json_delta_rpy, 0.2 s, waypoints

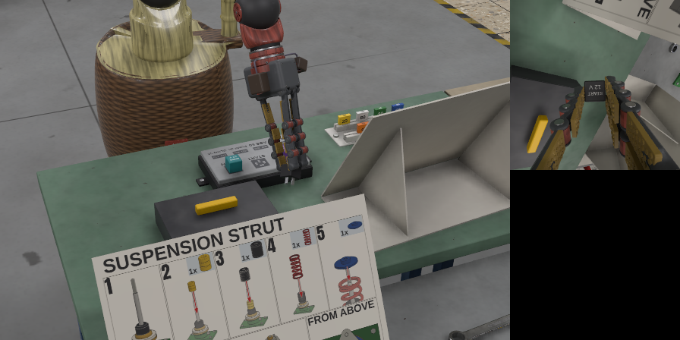R 753 140 958, 50 9 -86, 69 56 46, 27. Camera 1930 -206 1745, -81 19 -55, 23 97 0

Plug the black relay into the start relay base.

{"arm": {"position": {"x": -25.9, "y": -2.9, "z": -0.6}, "rotation": {"roll": -5.4, "pitch": 3.8, "yaw": 11.3}, "grip": 0.00}}
